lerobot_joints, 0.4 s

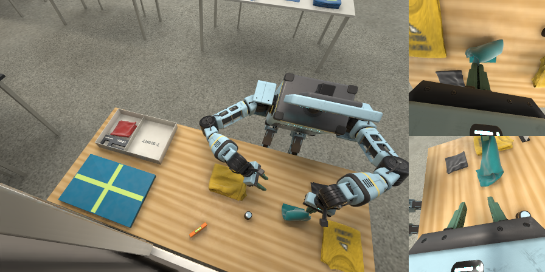R joints 108 51 -61 103 115 -70 -41, 524 -136 156, 2 75 -66, 100 -2 1, 49. L joints 141 17 -98 74 106 -92 45, 589 82 159, 2 1 -100, -20 -98 -1, 2. Torso joints 314. Base. Camera 939 -294 1136, -51 -18 -84, -31 95 -2
{"right_j1.pos": 107.8, "right_j2.pos": 50.9, "right_j3.pos": -61.4, "right_j4.pos": 103.2, "right_j5.pos": 114.8, "right_j6.pos": -69.9, "right_j7.pos": -41.0, "right_grip.pos": 44, "left_j1.pos": 141.4, "left_j2.pos": 17.0, "left_j3.pos": -98.1, "left_j4.pos": 74.5, "left_j5.pos": 106.0, "left_j6.pos": -91.9, "left_j7.pos": 44.9, "left_grip.pos": 2, "t1.pos": 313.9, "forward.pos": 0.0, "left.pos": 0.0, "turn_left.pos": 0.0}

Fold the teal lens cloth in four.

{"right_j1.pos": 107.8, "right_j2.pos": 50.9, "right_j3.pos": -61.4, "right_j4.pos": 103.2, "right_j5.pos": 114.8, "right_j6.pos": -69.9, "right_j7.pos": -40.9, "right_grip.pos": 44, "left_j1.pos": 143.7, "left_j2.pos": 17.4, "left_j3.pos": -94.6, "left_j4.pos": 75.6, "left_j5.pos": 106.3, "left_j6.pos": -94.6, "left_j7.pos": 35.5, "left_grip.pos": 1, "t1.pos": 313.6, "forward.pos": -0.1, "left.pos": 0.1, "turn_left.pos": 0.0}
